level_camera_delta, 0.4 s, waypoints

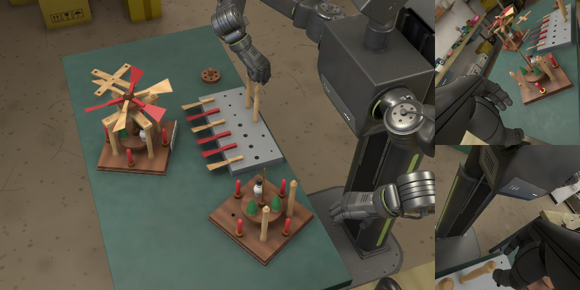R 103 1027 1143, 0 100 0, 83 0 -56, 14, tips 13 21 105, 12 58 105, 5 36 62, -8 34 56, -18 33 50. L 278 968 623, 0 100 0, 90 0 -43, 36, tips 12 -15 104, 18 -63 105, 3 -64 105, -10 -64 102, -23 -66 92. Base. Camera 1233, -1 75 66, 100 1 0

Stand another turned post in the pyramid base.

R501525501500500500491t500507500i500494500m500500500r500500500l500500499 L500500500500500500501t500500500i500500500m500500500r500499500 B500500500
